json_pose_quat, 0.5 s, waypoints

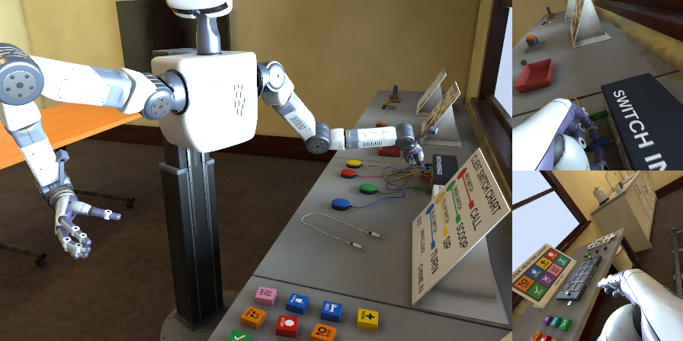R 207 -467 195, 81 50 -31, 52 -86 -5, 96, tips 15 -12 123, 21 106 124, 4 106 125, -13 107 122, -28 104 102. L 415 781 32, 38 20 -90, 47 -89 0, 1, tips 18 -35 106, 19 -56 108, 7 -44 64, -10 -43 57, -22 -41 52. Base. Camera 1021 -786 620, -66 66 -35, 71 70 -3
{"right": {"position": [0.207, -0.467, 0.195], "rotation": [0.175, -0.784, -0.204, -0.559], "gripper": 0.096, "thumb": [0.015, -0.012, 0.123], "index": [0.021, 0.106, 0.124], "middle": [0.004, 0.106, 0.125], "ring": [-0.013, 0.107, 0.122], "little": [-0.028, 0.104, 0.102]}, "left": {"position": [0.415, 0.781, 0.032], "rotation": [0.055, -0.947, -0.233, -0.215], "gripper": 0.001, "thumb": [0.018, -0.035, 0.106], "index": [0.019, -0.056, 0.108], "middle": [0.007, -0.044, 0.064], "ring": [-0.010, -0.043, 0.057], "little": [-0.022, -0.041, 0.052]}, "base": [0.000, 0.000, 0.000]}

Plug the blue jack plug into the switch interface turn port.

{"right": {"position": [0.208, -0.467, 0.195]}, "left": {"position": [0.418, 0.782, 0.032], "gripper": 0.000, "thumb": [0.019, -0.042, 0.103], "index": [0.020, -0.048, 0.104], "middle": [0.007, -0.045, 0.063], "ring": [-0.010, -0.043, 0.056], "little": [-0.022, -0.041, 0.051]}}
